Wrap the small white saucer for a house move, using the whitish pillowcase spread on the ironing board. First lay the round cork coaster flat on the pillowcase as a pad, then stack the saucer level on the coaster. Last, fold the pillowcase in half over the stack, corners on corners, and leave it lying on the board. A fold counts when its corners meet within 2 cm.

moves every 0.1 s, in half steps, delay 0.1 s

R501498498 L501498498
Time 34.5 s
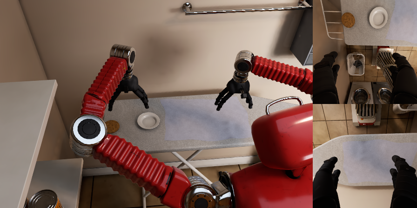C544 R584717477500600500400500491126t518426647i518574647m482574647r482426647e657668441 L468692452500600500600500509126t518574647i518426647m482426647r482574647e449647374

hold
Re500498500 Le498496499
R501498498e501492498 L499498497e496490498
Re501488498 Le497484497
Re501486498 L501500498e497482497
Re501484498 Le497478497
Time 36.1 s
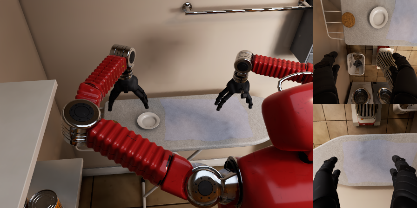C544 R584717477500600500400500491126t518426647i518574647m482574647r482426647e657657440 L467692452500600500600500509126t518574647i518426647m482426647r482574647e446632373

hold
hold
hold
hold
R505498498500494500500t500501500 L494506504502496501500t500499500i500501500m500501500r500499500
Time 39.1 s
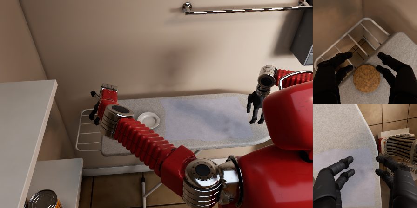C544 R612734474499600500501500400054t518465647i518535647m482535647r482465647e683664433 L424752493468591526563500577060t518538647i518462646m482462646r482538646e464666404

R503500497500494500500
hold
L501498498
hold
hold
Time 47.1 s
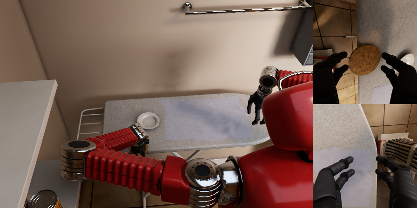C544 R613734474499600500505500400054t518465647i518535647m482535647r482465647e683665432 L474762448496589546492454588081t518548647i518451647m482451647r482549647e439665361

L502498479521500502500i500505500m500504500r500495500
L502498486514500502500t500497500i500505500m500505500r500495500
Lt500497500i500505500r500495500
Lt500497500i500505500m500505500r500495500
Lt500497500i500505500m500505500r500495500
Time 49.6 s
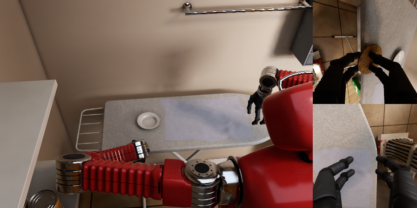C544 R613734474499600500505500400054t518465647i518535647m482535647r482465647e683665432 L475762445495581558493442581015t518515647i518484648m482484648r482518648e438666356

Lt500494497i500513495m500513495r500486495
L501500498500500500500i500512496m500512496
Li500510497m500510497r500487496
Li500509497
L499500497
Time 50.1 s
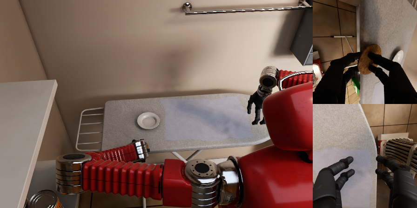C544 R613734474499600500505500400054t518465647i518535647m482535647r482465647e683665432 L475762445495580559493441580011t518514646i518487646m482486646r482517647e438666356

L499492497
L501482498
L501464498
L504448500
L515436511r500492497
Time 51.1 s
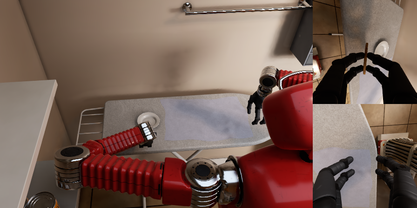C544 R613734474499600500505500400054t518465647i518535647m482535647r482465647e683664432 L486740454494581559493441580003t518511645i518492644m482491645r482510645e440662364

L577488565
L579494566506500500500e542506600
L582496567506500500500
L579498564506500500500
L579498564
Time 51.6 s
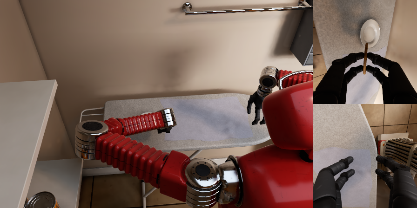C544 R613734474499600500505500400054t518465647i518535647m482535647r482465647e683664432 L507738472494578562493437578003t518511645i518492644m482491645r482510645e451664390

L581496565506502500500e564508584
L580496567506502500500
L580498567506500500500
L577500563506500500500
L579502564
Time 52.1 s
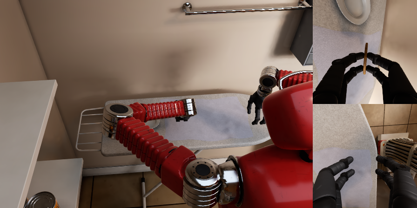C544 R613734474499600500505500400054t518465647i518535647m482535647r482465647e683664432 L529739491494575566493434575003t518511645i518492644m482491645r482510645e470668410

L579506564504500500500t500497499m500503499e584512557
L577508563506500500500
L576508562506500500500
L568508555504500500500
L552506542
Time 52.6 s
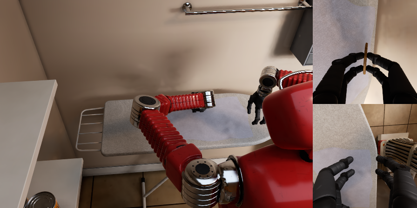C544 R613734474499600500505500400054t518465647i518535647m482535647r482465647e683664432 L548741507494573569494431572003t518511645i518492644m482491645r482510645e489671421

L533502525
L515498511
L504498502
hold
L501496498502500501500
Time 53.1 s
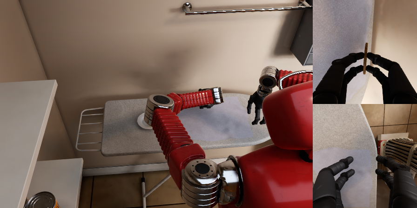C544 R613734474499600500505500400054t518465647i518535647m482535647r482465647e683664432 L556743514494572569494431572003t518511645i518492644m482491645r482510645e499674425

hold
hold
L498504495
L497514492
L497524488503502499500
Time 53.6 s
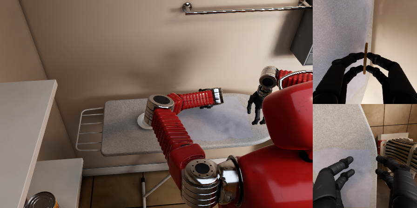C544 R613734474499600500505500400054t518465647i518535647m482535647r482465647e683664432 L556744513494571570494430571003t518511645i518492644m482491645r482510645e499675424

L497526488t500497498i500502500e495512496
L497524488
L499516491t500497499m500502499r500497499
L499512493t500499500i500501499m500501499r500499499
L499506497t500501501i500500499m500499500r500501500
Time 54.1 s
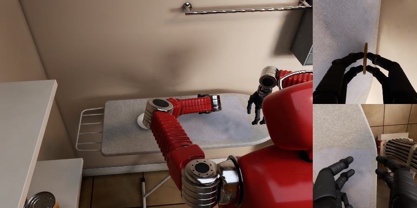C544 R613734474499600500505500400054t518465647i518535647m482535647r482465647e683664432 L556750511495571571494429570003t518510644i518491645m482491645r482510645e498677423

L498506504496500500500
L501510509492500499500t500502500i500499500m500499500r500501500
L500512504487500499500t500502500i500499500m500499500r500501500
L500512494483500499500t500504500i500497500m500497500r500503500
L501510487483500499500t500508501i500491501m500492501r500508501
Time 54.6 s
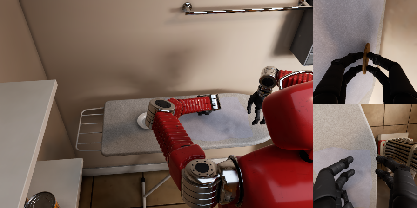C544 R613734474499600500505500400054t518465647i518535647m482535647r482465647e683664432 L555754512495576565494435576007t518513645i518490645m482489645r482512645e501678424

L503508484484500497500t500508501i500489501m500490501r500510501
L502504479490500498500t500506501i500491501m500491501
L501500472t500504501i500494501r500505501
L501498466m500497501
L501494466t500502500i500497500m500498500r500502500
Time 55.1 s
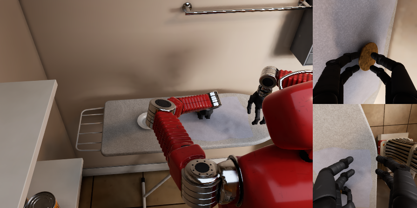C544 R613734474499600500505500400054t518465647i518535647m482535647r482465647e683664432 L556756506496582558493442581028t518522647i518478646m482478646r482522646e499678423

L503486477494500500500t500505500i500495500m500495500r500505500e493484501
L502476490487500499500t500508500i500492500m500492500r500509500
L501462498481500499500t500510500i500489500m500489500r500511500
L501456498475500498500t500511500i500488500m500488500r500512500
L501458498477500499500t500511500i500488500m500488500r500512500
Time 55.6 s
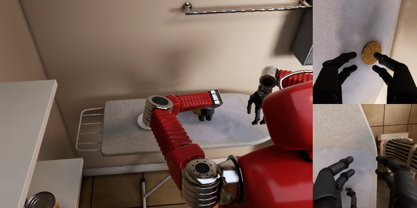C544 R613734474499600500505500400054t518465647i518535647m482535647r482465647e683664432 L556751502496587548493451587047t518532647i518469646m482469646r482531647e498672425

L502470496483500499500t500511500i500488500m500488500r500512500
L502482496t500511500i500488500m500488500r500512500
Lt500512500i500488500m500488500r500512500
Lt500512500i500488500m500488500r500512500
Lt500512500i500488500m500488500r500512500
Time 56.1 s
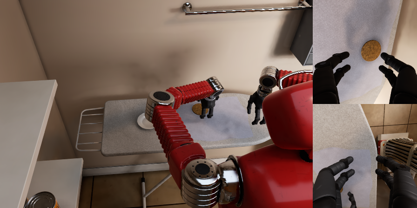C544 R613734474499600500505500400054t518465647i518535647m482535647r482465647e683664432 L556746502497592539492461592082t518549647i518451647m482452647r482549647e499670425

Lt500511500i500488500m500488500r500512500
Lt500511500i500488500m500488500r500512500
L498498499498500499500t500511500i500489500m500488500r500512500
Lt500509501i500489500m500488500r500511500
L501496498500500500500t500507500i500491500m500491500r500508500
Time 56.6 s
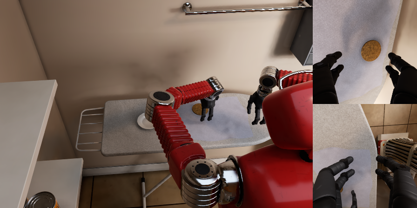C544 R613734474499600500505500400054t518465647i518535647m482535647r482465647e683664432 L556746502497592538492461592119t518568647i518433647m482433647r482568647e499670425

Lt500505500i500495500
Lt500503499
hold
hold
Re500504500 Le497500501
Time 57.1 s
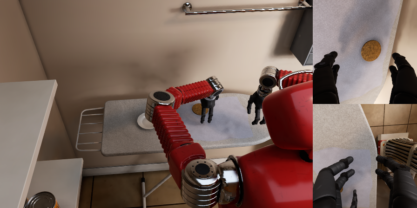C544 R613734474499600500505500400054t518465647i518535647m482535647r482465647e683664432 L556746502497592539492461592126t518574647i518426647m482426647r482574647e500670425

hold
R501496498e502508501 Le496506500
Re502508501
Re502512501 L499496497e496510500
R501494498e502512501 Le495510502
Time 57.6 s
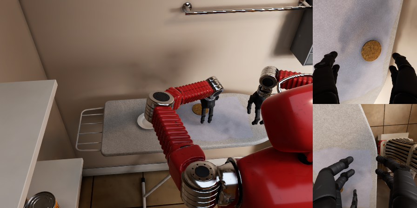C544 R613734474499600500505500400054t518465647i518535647m482535647r482465647e684666433 L556746502497592539492461592126t518574646i518426647m482426647r482574647e499671426

Re502514501 Le495512502
Re501514503 L501496498e495514502
Re501516503 Le495514502
Re501520503 Le495518502
Re501518503 Le493516501
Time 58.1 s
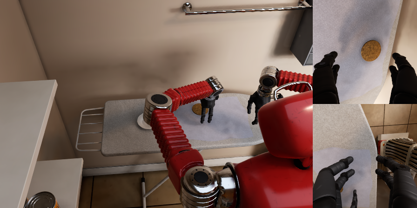C544 R613734474499600500505500400054t518465647i518535647m482535647r482465647e684671433 L556746502497592539492461592126t518574646i518426647m482426647r482574647e497675426

R499496497e501520503 Le492518503
Re501522503 Le492520503
Re501524503 Le492520503
Re501524503 L501494498e494522504
Re500524504 Le494522504
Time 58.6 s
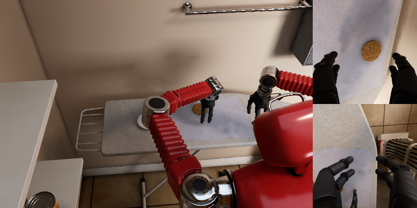C544 R613734474499600500505500400054t518465647i518535647m482535647r482465647e685677434 L556746502497592539492461592126t518574646i518426647m482426647r482574647e495680427

Re500524504 Le494522504
Re500526504 Le494522504
Re500526504 Le494522504
R501496498e500526504 Le494524504
Re500528506 Le494526504
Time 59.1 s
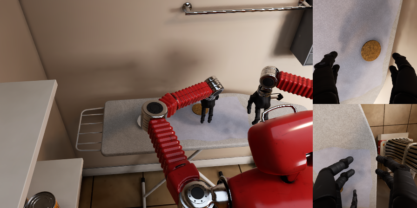C544 R612734474499600500505500400054t518465647i518535647m482535647r482465647e685684435 L556746502497592539492461592126t518574646i518426647m482426647r482574647e494687428

Re498526506 Le496526505
Re498526506 Le496524505
Re498526506 Le496522505
Re497528507 Le496526505
Re497528507 Le498526506
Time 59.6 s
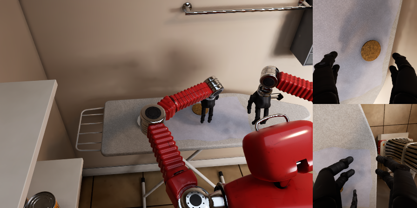C544 R613734474499600500505500400054t518465647i518535647m482535647r482465647e684691437 L556746502497592539492461592126t518574646i518426647m482426647r482574647e492693429

Re497522507 Le498522506
Re497524507 Le498522506
Re497526507 Le498526506
Re497522507 L501498498e498522506
R501498498e497518507 Le500518506
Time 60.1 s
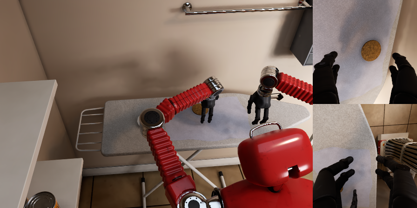C544 R613734474499600500505500400054t518465647i518535647m482535647r482465647e684697439 L556746502497592539492461592126t518574646i518426647m482426647r482574647e492699431

Re496518505 L499500497e498518504
Re498516506 Le498516504
R499498497e498514506 Le500514504
Re498514506 Le498514504
Re498512504 Le500512504
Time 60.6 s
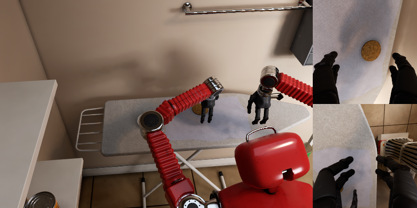C544 R613734473499600500505500400054t518465647i518535647m482535647r482465647e683701440 L556746502497592539492461592126t518574646i518426647m482426647r482574647e492703432

hold
R501498498e498508504 Le499506502
R499498497 L501498498
Re499506502 L501502498e501506503
hold
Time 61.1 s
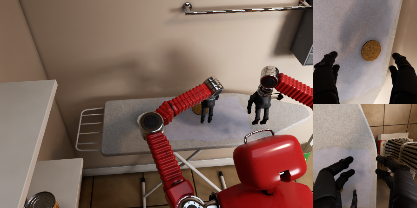C544 R612734474499600500505500400054t518465647i518535647m482535647r482465647e682703440 L556746502497592539492461592126t518574646i518426647m482426647r482574647e492705432

R501498498
hold
hold
hold
L486498498498500499500
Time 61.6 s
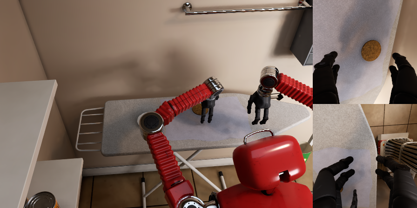C544 R613734474499600500505500400054t518465647i518535647m482535647r482465647e682703440 L556746502497592539492461592126t518574646i518426647m482426647r482574647e492705432

L466498494496502500500
L439498491489504500500
L418500489485506500500
L405500488485508500500
L401500488483508499500
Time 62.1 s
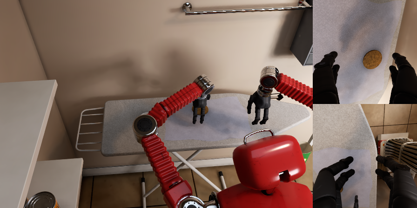C544 R613734474499600500505500400054t518465647i518535647m482535647r482465647e682703440 L544746500498595532495468595126t518574646i518426647m482426647r482574647e484706429

L399500488482506501500
L399500488482506501500
L397500487482508501500
L397500487482508501500
L399502488482506501500
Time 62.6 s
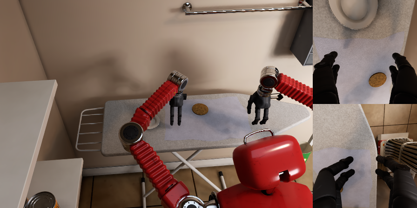C544 R613734474499600500505500400054t518465647i518535647m482535647r482465647e682703440 L513747497500599515503485599126t518574646i518426647m482426647r482574647e470709420

L403506489485506500500
L407514489487506501500
L414520488488504502500
L434518492493502501500
L457510493496502500500
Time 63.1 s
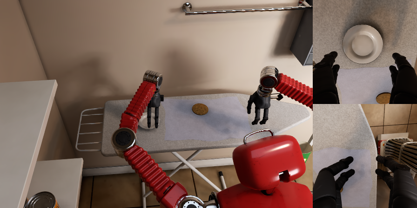C544 R613734474499600500505500400054t518465647i518535647m482535647r482465647e682703440 L488751494500600502508498600126t518574646i518426647m482426647r482574647e464712416

L482504497
hold
hold
L501496498
hold
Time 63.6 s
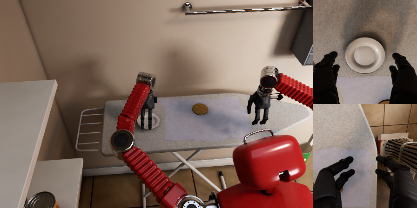C544 R613734474499600500505500400054t518465647i518535647m482535647r482465647e682703440 L485753493500600500509500600126t518574646i518426647m482426647r482574647e464712416

L501504498e500494500
L503514497
L503522497
L502528496
L501522498
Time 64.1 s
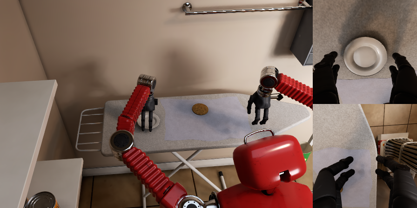C544 R613734474500600500505500400054t518465647i518535647m482535647r482465647e682702440 L485757493500600500509500600126t518574646i518426647m482426647r482574647e463713415

L501516498499500502500
hold
L501500498
Lt500498500i500502500m500502500r500499500
Lt500494500i500505500m500506500r500495500
Lt500491500i500508500m500509500r500492500
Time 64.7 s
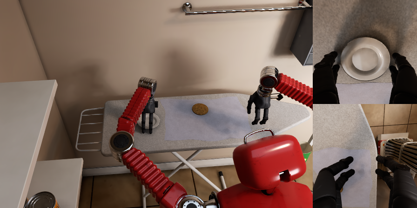C544 R612734474499600500505500400054t518465647i518535647m482535647r482465647e682702440 L485760493499600500509500600126t518574647i518426647m482426647r482573647e463714415

Lt500489500i500510500m500510500r500490500
Lt500490500i500511500m500510500r500490499
Lt500493500i500511500m500510500r500490499
Lt500504500i500501500m500501500r500501500
Lt500501502i500506502m500505502r500496502
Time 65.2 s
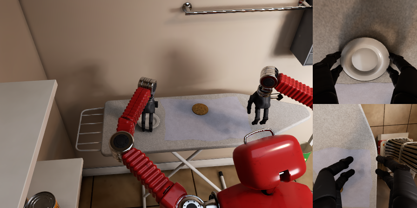C544 R613734474499600500505500400054t518465647i518535647m482535647r482465647e683702440 L485760493499600500509500600108t519562646i518438646m482439646r482562646e463714415

Lt500495502i500511502m500510502r500489503
Lt500492502i500515502m500514502r500485502
Lr500485502
Li500513502
hold
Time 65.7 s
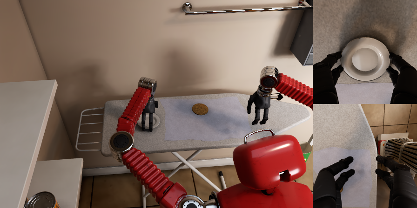C544 R613734474499600500505500400054t518465647i518535647m482535647r482465647e683702440 L485760493499600500509500600108t519563648i518439647m482440647r482562647e463714415

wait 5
L500488496
L501480492
L507468490501500498500
L514460488
L534460497
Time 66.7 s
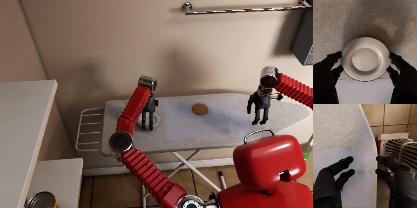C544 R612734474500600500505500400054t518465647i518535647m482535647r482465647e682702440 L486755491500600500509500600108t519563648i518439647m482440647r482562647e462712415

L556468511
L579480525
L593488533
L600490536
L598490535
